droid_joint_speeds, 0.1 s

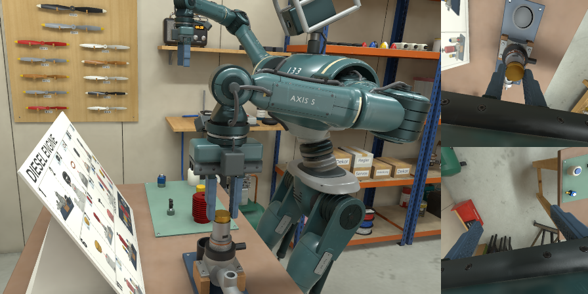R joints -18 136 41 99 135 -95 35, 387 -278 368, 0 0 -100, 0 100 0, 110. L joints 86 72 -78 82 88 -98 99, 462 487 151, 1 0 -100, -100 1 -1, 29. Torso joints 429. Base. Camera 630 991 403, -29 -92 -26, -96 29 5

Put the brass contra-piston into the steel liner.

[0.00, 0.00, 0.00, 0.00, 0.00, 0.00, 0.00, 0.00, -0.05, -0.01, -0.01, 0.00, -0.01, 0.06, 0.00, 1.00, -0.001, 0.000, 0.000, 0.00]
